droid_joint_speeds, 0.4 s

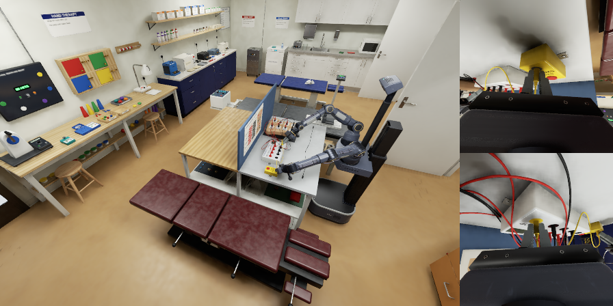R joints -20 68 10 61 -24 19 -10, 675 155 83, 49 50 -72, -71 70 0, 11. L joints 47 64 15 26 16 72 -90, 630 552 62, 53 -44 -72, 64 77 0, 11. Torso joints 521. Base. Camera 474 1802 1270, 34 -69 -64, -90 -43 -2

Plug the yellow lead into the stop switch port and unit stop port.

[0.00, 0.00, 0.00, 0.00, 0.00, 0.01, 0.00, 0.77, 0.00, 0.01, 0.00, -0.02, 0.00, 0.01, 0.01, 0.77, 0.001, 0.000, 0.000, 0.000]
